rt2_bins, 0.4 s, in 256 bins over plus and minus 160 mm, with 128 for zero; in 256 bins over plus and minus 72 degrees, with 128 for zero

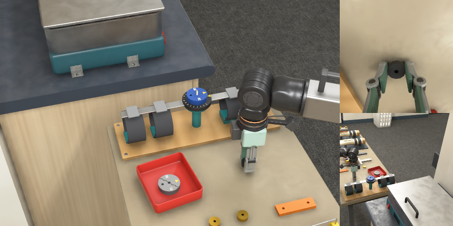R 659 -385 20, 0 0 -100, 17 99 0, 29. Camera 1038 400 975, -17 -71 -68, -97 25 -2

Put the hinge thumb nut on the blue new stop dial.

0 136 112 175 128 128 177 201
